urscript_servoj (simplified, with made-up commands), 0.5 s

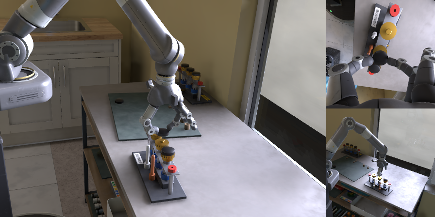R joints 28 36 -31 103 11 55 -82, 398 -430 181, 2 0 -100, 100 -8 2, 34, tips 0 -31 158, 30 116 165, 0 27 161, -30 110 169. Torso joints 816. Base. Camera -284 -1272 759, 57 71 -42, 80 -60 6
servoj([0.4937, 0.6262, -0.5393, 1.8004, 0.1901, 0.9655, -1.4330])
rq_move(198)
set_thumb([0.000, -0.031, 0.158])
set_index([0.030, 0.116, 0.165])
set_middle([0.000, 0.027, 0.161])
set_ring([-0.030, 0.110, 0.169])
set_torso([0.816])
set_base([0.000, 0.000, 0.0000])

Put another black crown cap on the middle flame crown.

servoj([0.5011, 0.6465, -0.5289, 1.8062, 0.2120, 0.9321, -1.4314])
rq_move(223)
set_thumb([0.000, -0.027, 0.157])
set_middle([0.000, 0.021, 0.159])
set_ring([-0.030, 0.109, 0.169])
set_base([0.000, 0.000, -0.0001])
